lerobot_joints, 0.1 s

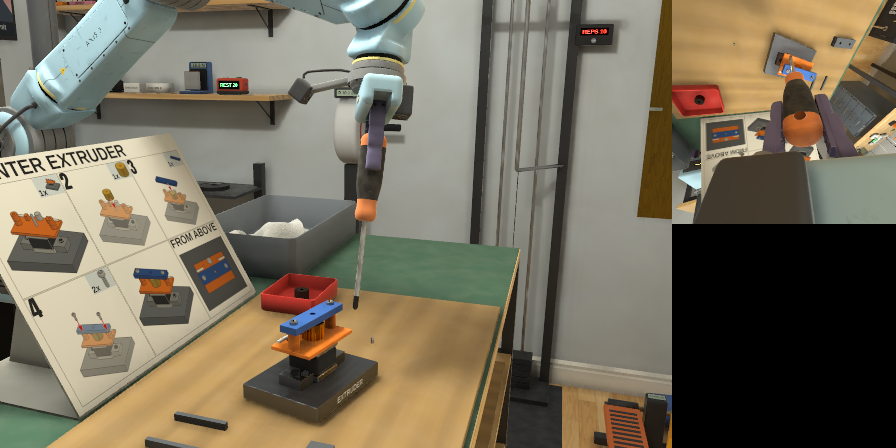R joints 3 46 -6 62 -37 82 -48, 699 -126 258, 2 -30 -95, 37 -89 29, 31. Torso joints 577. Base. Camera 907 -843 361, -32 92 -23, 94 33 0
{"j1.pos": 3.2, "j2.pos": 46.0, "j3.pos": -6.3, "j4.pos": 61.9, "j5.pos": -36.9, "j6.pos": 82.0, "j7.pos": -48.1, "grip.pos": 43, "t1.pos": 577.3, "forward.pos": 0.0, "left.pos": 0.0, "turn_left.pos": 0.0}

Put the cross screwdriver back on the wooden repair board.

{"j1.pos": 0.4, "j2.pos": 47.2, "j3.pos": -3.7, "j4.pos": 64.4, "j5.pos": -42.1, "j6.pos": 78.4, "j7.pos": -61.0, "grip.pos": 0, "t1.pos": 577.4, "forward.pos": 0.0, "left.pos": 0.0, "turn_left.pos": 0.0}
